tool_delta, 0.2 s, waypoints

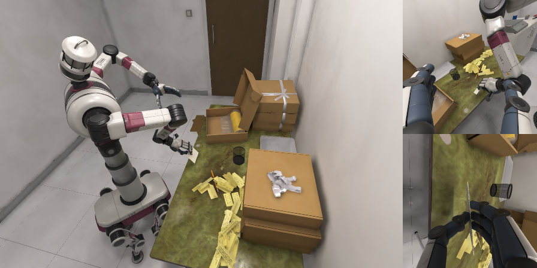R -168 976 1002, 75 66 2, 66 -75 2, 0, tips 0 -8 144, 23 7 146, 0 7 146, -23 6 146. L -265 660 1161, 62 34 -71, -78 28 -55, 126, tips 0 76 145, 23 -74 147, 0 -74 147, -23 -74 147. Camera 1078, -6 64 77, 100 9 0

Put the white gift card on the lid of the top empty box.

R495512499501501498500t500506497i500495498m500496498r500496498 L500500500
